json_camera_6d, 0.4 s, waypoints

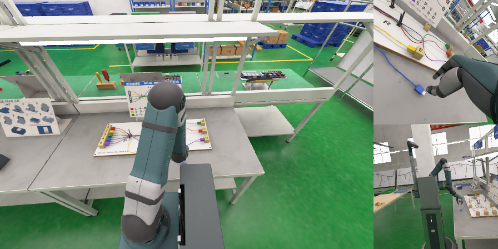R -21 208 895, 0 70 72, 29 -69 67, 13, tips 15 27 124, 15 67 126, 6 44 74. Base. Head -92 46. Camera 1709, 0 -70 -72
{"arm": {"position": [-0.021, 0.208, 0.895], "rotation": [-0.957, -0.206, 0.206, 0.291, -0.687, 0.665], "gripper": 0.013, "thumb": [0.015, 0.027, 0.124], "index": [0.015, 0.067, 0.126], "middle": [0.006, 0.044, 0.074]}, "base": [0.000, 0.000, 0.000], "head": [-1.600, 0.798]}

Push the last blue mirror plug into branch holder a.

{"arm": {"position": [-0.022, 0.222, 0.911], "rotation": [-0.946, -0.247, 0.211, 0.324, -0.680, 0.657], "gripper": 0.019, "thumb": [0.015, 0.023, 0.124], "index": [0.015, 0.070, 0.126], "middle": [0.006, 0.044, 0.074]}, "base": [-0.001, 0.000, 0.000], "head": [-1.598, 0.798]}
